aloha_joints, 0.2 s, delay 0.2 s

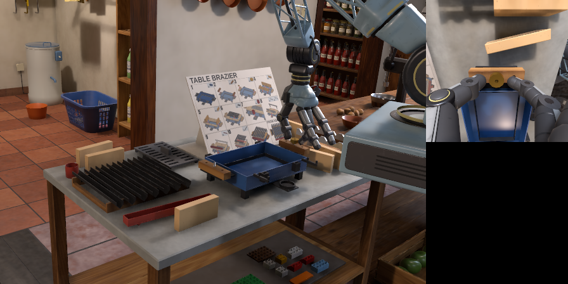R joints -7 51 -52 124 66 41 108, 483 -304 112, -2 -1 -100, -94 33 2, 37, tips 0 -31 175, 30 124 157, 0 29 178, -30 118 163. Torso joints 629. Base. Camera -73 1109 599, 49 -80 -33, -84 -54 5
[-0.122, 0.885, -0.904, 2.171, 1.148, 0.712, 1.882, 0.24, 0.000, -0.031, 0.175, 0.030, 0.124, 0.157, 0.000, 0.029, 0.178, -0.030, 0.118, 0.163, 0.629, 0.000, 0.000, 0.000]

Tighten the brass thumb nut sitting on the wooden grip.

[-0.026, 0.804, -0.776, 2.171, 1.023, 0.612, 1.204, 0.24, 0.000, -0.032, 0.175, 0.030, 0.124, 0.157, 0.000, 0.028, 0.178, -0.030, 0.125, 0.157, 0.629, 0.000, 0.000, 0.000]
